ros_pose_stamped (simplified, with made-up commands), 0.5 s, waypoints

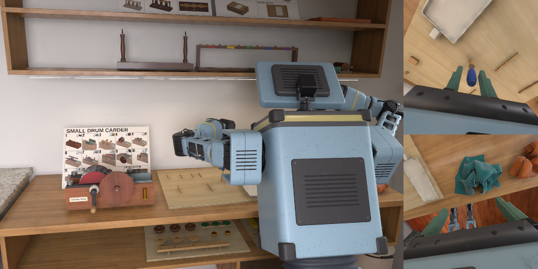R 381 -204 280, 0 0 -100, 0 -100 0, 110. L 563 183 91, 1 1 -100, -57 82 0, 37. Base. Camera -1038 548 654, 96 -15 -24, -15 -99 2
right_pose: {position: {x: 0.3807, y: -0.2044, z: 0.2797}, orientation: {x: -1.000, y: 0.000, z: 0.000, w: 0.000}}
right_gripper: {position: 0.1100}
left_pose: {position: {x: 0.5627, y: 0.1830, z: 0.0913}, orientation: {x: -0.301, y: 0.954, z: 0.005, w: 0.008}}
left_gripper: {position: 0.0372}
base: {forward: 0.0000, left: 0.0000, turn_left: 0.000}

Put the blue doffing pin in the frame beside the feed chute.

right_pose: {position: {x: 0.3807, y: -0.2044, z: 0.2796}, orientation: {x: -1.000, y: 0.000, z: 0.000, w: 0.000}}
left_pose: {position: {x: 0.5627, y: 0.1832, z: 0.0968}, orientation: {x: -0.301, y: 0.954, z: 0.005, w: 0.008}}
left_gripper: {position: 0.0002}
base: {forward: -0.0001, left: 0.0000, turn_left: 0.000}
